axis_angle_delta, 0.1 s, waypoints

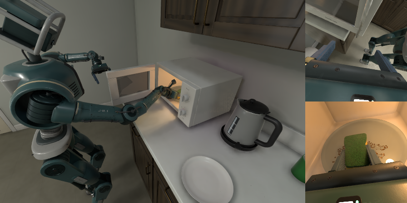R 774 -35 982, 89 20 -42, 22 -98 0, 52. L 316 263 1067, 18 -68 -71, -97 -26 0, 110. Camera 205 -732 1494, 38 74 -55, 89 -45 0

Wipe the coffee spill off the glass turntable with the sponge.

right position: -0.5 -1.0 0.0; rotation: 0.68 -0.37 0.64 0.4; gripper: 5.0
left position: 0.1 -0.1 0.0; rotation: -0.12 0.22 -0.97 0.6
